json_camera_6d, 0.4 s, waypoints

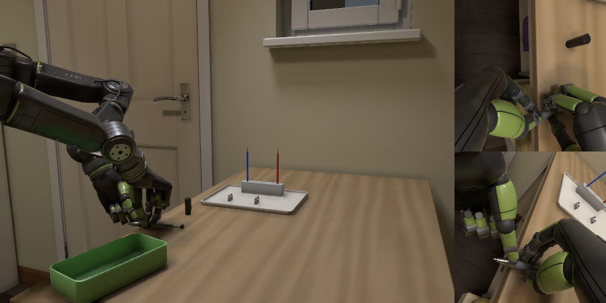R -180 156 898, 1 98 18, 43 -16 89, 6, tips 12 35 124, 24 54 123, 7 58 125, -10 43 56, -22 42 51. L -209 156 914, 50 58 -65, -25 -62 -74, 0, tips 18 -41 124, 17 -49 124, 6 -44 66, -10 -42 59, -22 -40 53. Base. Camera 317, -2 -99 -17
{"right": {"position": [-0.180, 0.156, 0.898], "rotation": [-0.902, -0.065, 0.427, 0.431, -0.164, 0.887], "gripper": 0.006, "thumb": [0.012, 0.035, 0.124], "index": [0.024, 0.054, 0.123], "middle": [0.007, 0.058, 0.125], "ring": [-0.010, 0.043, 0.056], "little": [-0.022, 0.042, 0.051]}, "left": {"position": [-0.209, 0.156, 0.914], "rotation": [0.831, -0.533, 0.160, -0.255, -0.620, -0.742], "gripper": 0.000, "thumb": [0.018, -0.041, 0.124], "index": [0.017, -0.049, 0.124], "middle": [0.006, -0.044, 0.066], "ring": [-0.010, -0.042, 0.059], "little": [-0.022, -0.040, 0.053]}, "base": [0.000, 0.000, 0.000]}

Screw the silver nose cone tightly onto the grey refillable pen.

{"right": {"position": [-0.180, 0.168, 0.898], "rotation": [-0.906, -0.070, 0.417, 0.423, -0.160, 0.892], "gripper": 0.000, "thumb": [0.018, 0.066, 0.111], "index": [0.021, 0.044, 0.119], "middle": [0.005, 0.043, 0.118], "ring": [-0.010, 0.043, 0.056], "little": [-0.022, 0.042, 0.051]}, "left": {"position": [-0.210, 0.162, 0.909], "rotation": [0.793, -0.608, 0.047, -0.297, -0.452, -0.841], "gripper": 0.000, "thumb": [0.019, -0.070, 0.109], "index": [0.022, -0.026, 0.109], "middle": [0.006, -0.044, 0.065], "ring": [-0.011, -0.042, 0.057], "little": [-0.022, -0.041, 0.052]}, "base": [0.000, 0.000, 0.000]}
